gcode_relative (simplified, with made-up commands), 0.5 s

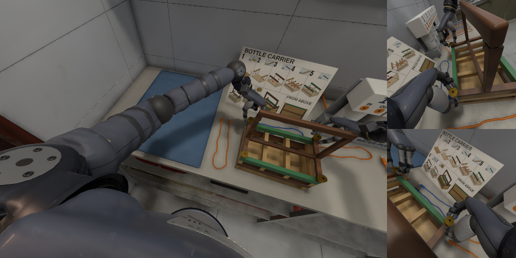R 612 -298 135, -12 24 -96, 91 41 -1, 25, tips 15 26 124, 24 67 127, 6 66 125, -10 42 56, -22 42 51. L 593 -29 136, -26 -9 -96, -37 93 1, 26, tips 15 -27 124, 24 -68 125, 6 -67 125, -11 -42 57, -22 -41 51. Base. Head 25 55. Camera 116 29 643, 52 24 -82, 42 -91 0

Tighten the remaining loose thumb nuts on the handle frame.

T1 G91 G1 X1.2 Y0.6 Z0.1 A0.1 B0.3 C45.1 S30.9
T1 M100 (thumb) 0.0 0.1 0.0
T1 M100 (index) -0.1 0.8 -1.3
T1 M100 (middle) 0.0 2.5 0.1
T1 M100 (ring) -0.2 -1.4 7.6
T1 M100 (little) -0.5 -0.9 5.2
T2 G91 G1 X-1.4 Y0.8 Z0.2 A0.0 B0.0 C43.4 S29.7
T2 M100 (thumb) -0.2 1.3 0.0
T2 M100 (index) 0.0 -0.6 0.0
T2 M100 (middle) 0.0 -2.5 0.0
T2 M100 (ring) 0.3 1.1 4.9
T2 M100 (little) -1.0 0.6 4.6
